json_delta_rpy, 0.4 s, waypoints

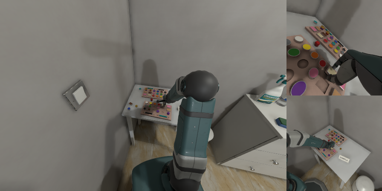R 567 -114 30, 1 3 -100, 96 -29 0, 10, tips 15 29 124, 15 63 125, 7 45 63. Base. Camera 22 160 687, 72 -11 -68, -15 -99 0

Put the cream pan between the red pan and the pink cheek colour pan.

{"arm": {"position": {"x": 0.3, "y": -0.1, "z": -2.6}, "rotation": {"roll": -0.1, "pitch": 0.0, "yaw": 0.1}, "grip": 0.00, "thumb": {"thumb_x": 0.0, "thumb_y": 2.9, "thumb_z": -1.0}, "index": {"index_x": 0.0, "index_y": -2.1, "index_z": -1.0}, "middle": {"middle_x": 0.0, "middle_y": 0.0, "middle_z": -0.1}}, "base": {"forward": 0.1, "left": 0.0, "turn_left": 0.0}}
